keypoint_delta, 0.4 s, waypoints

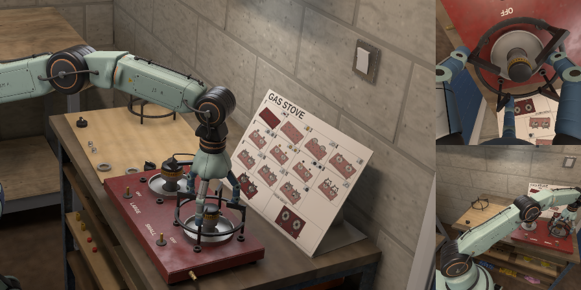R 34 844 1334, 0 100 1, 30 0 96, 110, tips 0 -68 149, 51 32 149, -51 32 149. Base. Camera 988, 3 46 89, 100 -7 0

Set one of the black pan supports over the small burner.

R499502500506500515497500487t500525502i490481500m509484500 B500500500
